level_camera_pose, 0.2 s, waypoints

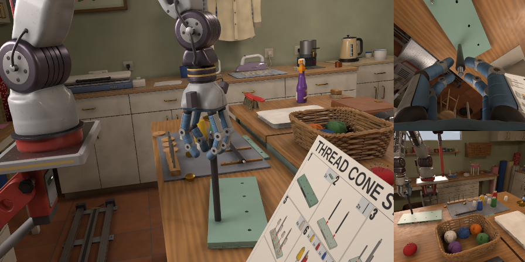R 3 255 753, 0 100 0, 82 0 -57, 19, tips 18 -18 147, 18 17 146, -18 17 147, -18 -18 147. Base. Camera 458, -2 27 96, 100 8 0
R501564438500600500582500443019t500500500i500500500m500500500r500500500 B500500500

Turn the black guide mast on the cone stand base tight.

R503564437500600500600500495019
